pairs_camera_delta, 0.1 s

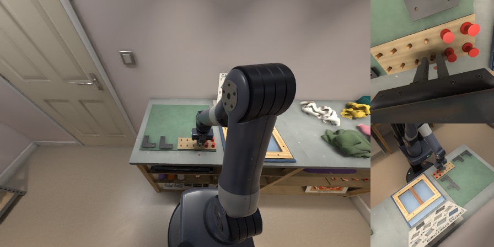R 90 119 734, -1 65 76, 100 2 -1, 19. Base. Camera 682, 0 -65 -76

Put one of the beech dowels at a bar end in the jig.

position x=-1 y=+7 z=+7 | base forward=+0 left=+0 turn_left=+0.0
